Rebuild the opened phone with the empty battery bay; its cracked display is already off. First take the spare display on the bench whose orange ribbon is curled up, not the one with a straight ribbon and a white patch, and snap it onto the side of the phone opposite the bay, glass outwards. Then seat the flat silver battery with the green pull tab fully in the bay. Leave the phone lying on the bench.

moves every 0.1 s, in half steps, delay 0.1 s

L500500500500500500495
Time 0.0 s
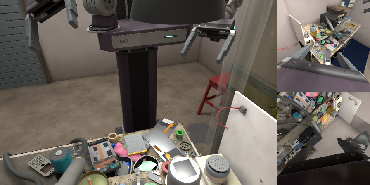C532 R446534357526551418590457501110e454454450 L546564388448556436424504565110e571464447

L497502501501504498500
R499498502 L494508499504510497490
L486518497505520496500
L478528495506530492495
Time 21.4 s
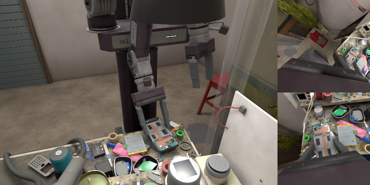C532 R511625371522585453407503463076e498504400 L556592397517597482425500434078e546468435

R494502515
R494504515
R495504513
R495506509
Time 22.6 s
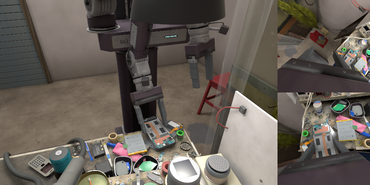C532 R509627375522585453407503462076e499506400 L556592397517597482425500434078e546468435

R500504500
R500504500
R499504502
R499506502
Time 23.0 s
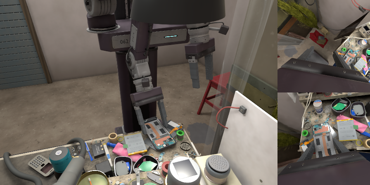C532 R510628375522585453408503462076e500507400 L556592397517597482425500434078e546468435

R499508502
R499512502
R499514502
hold
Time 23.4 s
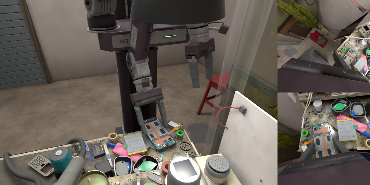C532 R510628375522585452408502462076e500508400 L556592397517597481425500434078e546468435

hold
R499510502
R499506502
R499500502
R499490502
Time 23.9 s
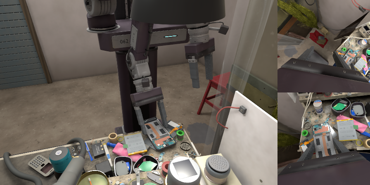C532 R510628375522585452408503462076e500507400 L556592397517597482425500434078e546468435

R499482502
R499478502
R498482504
R499486502
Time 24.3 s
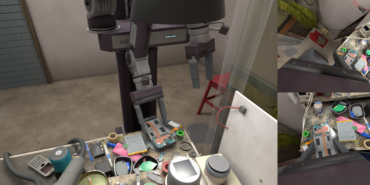C532 R509626375522586453408503462076e499504401 L556592397517597482425500434078e546468435

hold
hold
hold
hold
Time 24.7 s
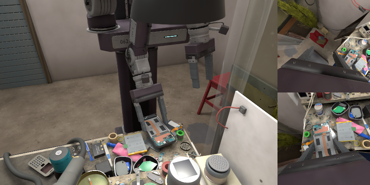C532 R509624375522586453408503462076e499503401 L556592397517597482425500434078e546468435

R494490499498500499500
R489482495496500498500
R478472486495500497500
R463468476494500499500
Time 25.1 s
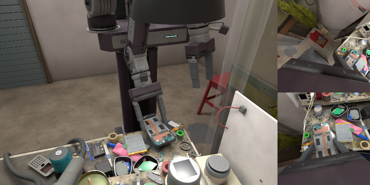C532 R507621373523584451408503462076e496501400 L556592397516597482425500434078e546468435

R442472464494500499500
R426478451494500499500
R415486443496498500500
R409492437496498503500
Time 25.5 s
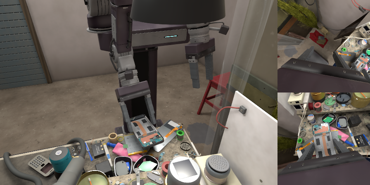C532 R493617364524583449408502461076e479497393 L556592397516597482425500434078e546468435

R407496436494498504500
R410500443
R424508456493500501500
R438512468492500498500
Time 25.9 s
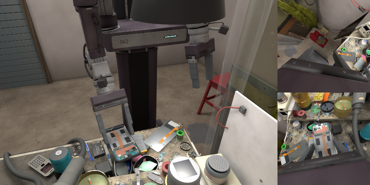C532 R475618352524581447409500459076e459499389 L556592397516597482425500434078e546468435

R450512479492502498500
R458510490494502499500
R463508497
R470506502
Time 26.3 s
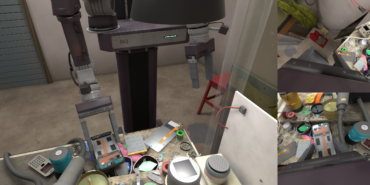C532 R466620349525578443409499460076e451503388 L555592397517597482425500434078e546468435

R478508507496500498500
R486510511495502497500
R490510511495502497500
R495508511496502498500
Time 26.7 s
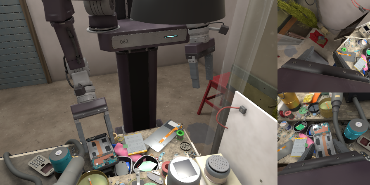C532 R462622350525577441409499459076e445506388 L556592397517597482425500434078e546468435

R496506507
R500504504499500497510
R500502504499500497508
hold
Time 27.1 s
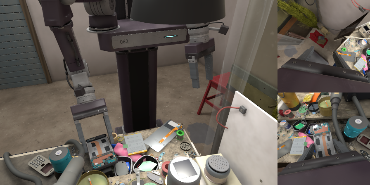C532 R462623351526575440409499459086e443509388 L556592397517597482425500434078e546468435

hold
hold
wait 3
R499494502
R499490502
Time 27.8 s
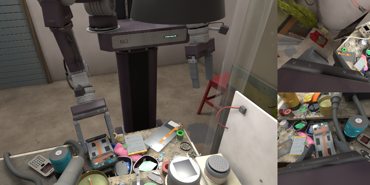C532 R462624351526575440409499459084e443509388 L556592397517597482425500434078e546468435

R498484504
R499480506
R505480507
R515482510500500500496
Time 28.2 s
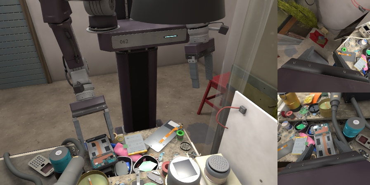C532 R462620352526575440409500460084e443505389 L555592397517597482425500434078e546468435

R530486516502500501500
R544490520504502502494
R554496521510506503500
R561500520515510506500
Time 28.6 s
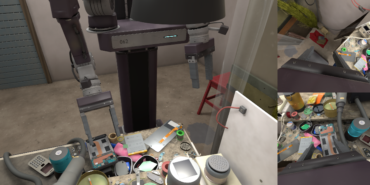C532 R470619355524578442408500462078e453502388 L555592397517597482425500434078e546468435

R566500516520512508500
R567502514527514509497
R564502511527516509500
R559502512523514507500
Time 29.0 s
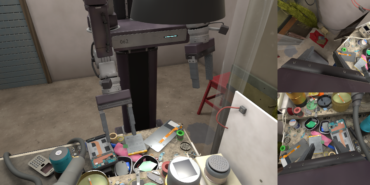C532 R483619357514588454404500471075e473496392 L556592397517597482425500434078e546468435

R545500509517510506500
R528500507512506504500
R513500505506504501500
hold
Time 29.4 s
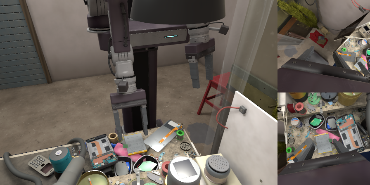C532 R490620359509592461403500477075e480494395 L556592397517597482425500434078e546468435

hold
R500498500500498500500
hold
hold
R499502502
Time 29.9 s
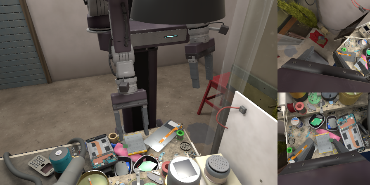C532 R490620359509592462403500476075e480494395 L556592397517597482425500434078e546468435

R499508502
R499514502
R501520503
R501520503
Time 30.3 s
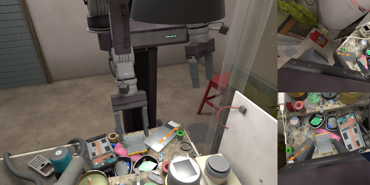C532 R490621359509592462403500476075e480496394 L556592397517597482425500434078e546468435

R499516502
R500510500
R499506502
hold
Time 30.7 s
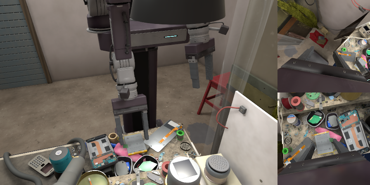C532 R490625358509592462403500476075e481499393 L556592397517597482425500434078e546468435

hold
hold
R502498501500500500478
hold
R499498502
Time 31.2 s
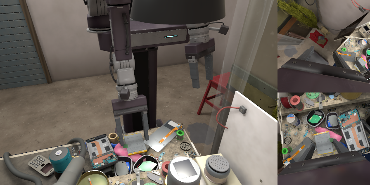C532 R490626359509592462403500476073e481500393 L556592397517597482425500434078e546468435

hold
R499498502
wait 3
R499494502
R499490502
R495482506496496498500
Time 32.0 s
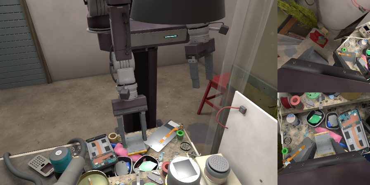C532 R490625359509592462403500476062e481499393 L556592397517597482425500434078e546468435

R487478511492492498500
R475476518487486495500
R466478523480482494500
R458482521480482492500
